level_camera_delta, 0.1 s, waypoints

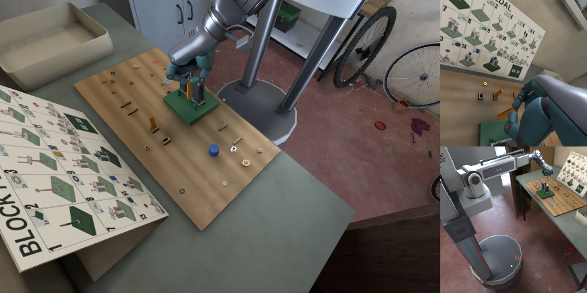R -40 356 376, 0 100 -2, -99 0 -16, 0, tips 18 38 103, 20 55 103, 7 32 73, -8 28 67, -17 30 59. Base. Camera 1325, 9 86 50, 99 -11 0

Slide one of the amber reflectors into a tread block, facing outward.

R530471537502596499500t500502498i501496498m500500500r500500498l501500502 B500500500
